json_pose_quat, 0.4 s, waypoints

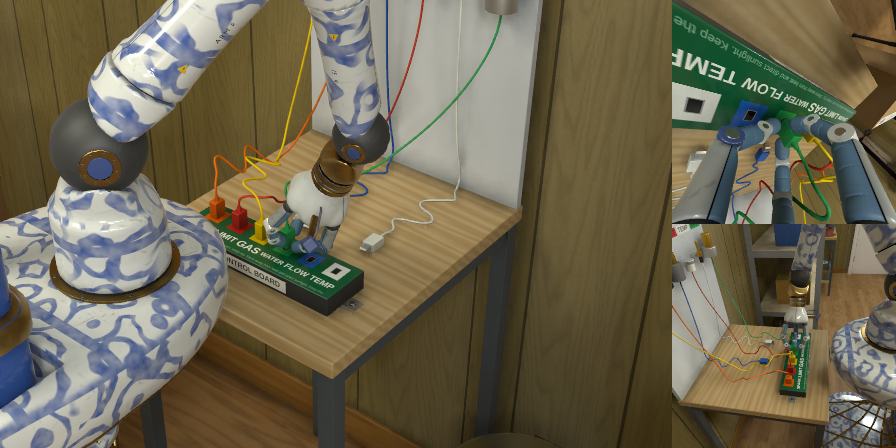R 355 -32 794, 2 50 -86, -4 86 50, 16, tips 0 -13 147, 15 7 144, -16 7 145. Camera -647 -910 1717, 65 52 -56, 62 -78 0
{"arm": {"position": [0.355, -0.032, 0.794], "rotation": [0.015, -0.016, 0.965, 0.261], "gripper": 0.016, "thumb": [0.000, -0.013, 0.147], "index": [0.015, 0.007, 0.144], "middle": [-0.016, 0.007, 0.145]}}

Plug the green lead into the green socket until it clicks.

{"arm": {"position": [0.354, -0.031, 0.793], "rotation": [0.016, -0.005, 0.983, 0.184], "gripper": 0.032, "thumb": [0.000, -0.024, 0.147], "index": [0.020, 0.012, 0.148], "middle": [-0.020, 0.012, 0.148]}}
